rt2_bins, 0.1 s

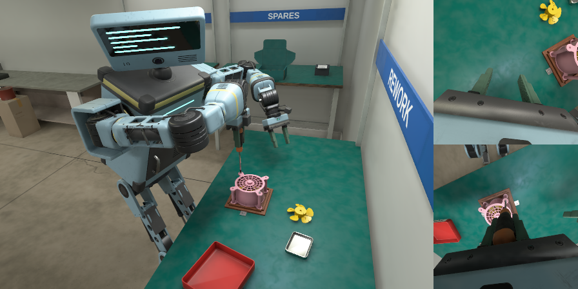R 346 103 227, 4 0 -100, -12 99 -1, 30. L 418 339 126, 43 -22 -87, -46 -89 0, 55. Base. Camera 853 -707 751, -53 69 -49, 81 58 -6

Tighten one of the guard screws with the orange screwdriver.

0 128 128 128 129 127 84 255 128 128 128 128 128 128 127 128 128 128
